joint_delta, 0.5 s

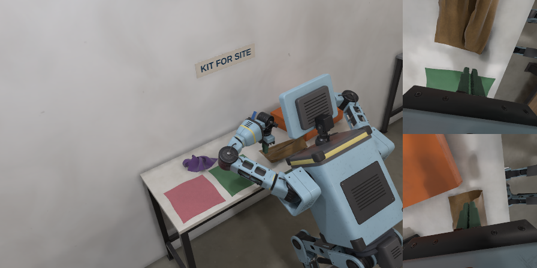R joints 146 34 -82 114 -68 104 -5, 437 -133 85, -1 -7 -100, -100 4 1, 2. L joints 148 36 -83 114 -68 100 -13, 443 135 90, 1 1 -100, -100 6 -1, 6. Torso joints 218. Base. Camera -668 1016 1213, 75 -34 -56, -49 -86 -13

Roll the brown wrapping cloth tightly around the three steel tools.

R487490449461450480453498 L503494502486501505494505 B500500500
